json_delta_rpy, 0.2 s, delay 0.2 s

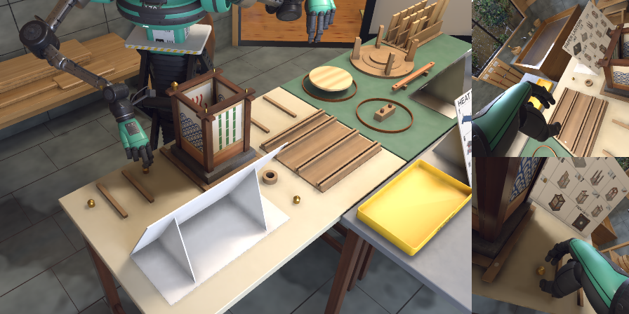R 456 43 53, -1 -2 -100, 73 68 -2, 36, tips 15 21 125, 24 72 126, 6 73 125, -10 40 66, -21 39 60. L 173 516 382, 0 0 -100, -96 -29 0, 36, tips 15 -21 124, 24 -72 125, 6 -72 126, -10 -40 66, -21 -39 60. Base. Camera 1399 505 980, -73 -13 -67, -18 98 1

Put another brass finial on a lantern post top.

{"right": {"position": {"x": 1.5, "y": 2.5, "z": -17.5}, "rotation": {"roll": 0.5, "pitch": 0.1, "yaw": 0.5}}, "left": {"grip": 0.38}}
